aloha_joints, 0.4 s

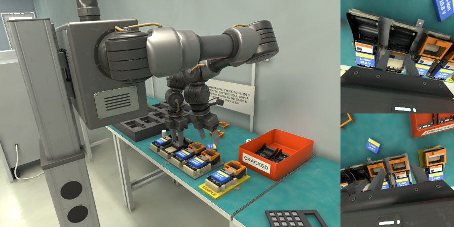R joints 91 8 -117 124 -72 -29 19, 415 -91 117, 28 4 -96, 11 -99 -1, 69. L joints 82 6 -116 115 -69 -19 24, 359 74 58, 0 0 -100, 11 -99 0, 41. Torso joints 693. Base. Camera -121 -793 553, 44 83 -34, 87 -49 -8
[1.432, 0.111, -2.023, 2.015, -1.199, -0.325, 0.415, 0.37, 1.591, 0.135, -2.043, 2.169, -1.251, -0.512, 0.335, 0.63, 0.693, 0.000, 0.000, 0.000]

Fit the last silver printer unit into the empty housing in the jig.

[1.418, 0.113, -2.030, 1.997, -1.191, -0.336, 0.396, 0.28, 1.591, 0.136, -2.043, 2.167, -1.250, -0.511, 0.332, 0.63, 0.693, 0.000, 0.000, 0.000]
